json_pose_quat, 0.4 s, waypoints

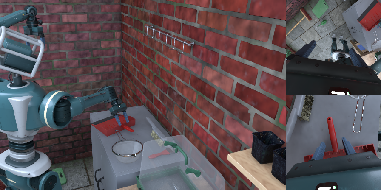R 544 -299 974, -26 -56 -79, -91 42 0, 55. L 386 229 1460, 0 0 -100, 0 -100 0, 110. Camera -785 -998 1844, 84 36 -41, 40 -91 3
{"right": {"position": [0.544, -0.299, 0.974], "rotation": [0.276, 0.509, -0.796, 0.176], "gripper": 0.055}, "left": {"position": [0.386, 0.229, 1.460], "rotation": [0.000, 1.000, 0.000, 0.000], "gripper": 0.110}}

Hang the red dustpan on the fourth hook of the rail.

{"right": {"position": [0.533, -0.322, 0.941]}}
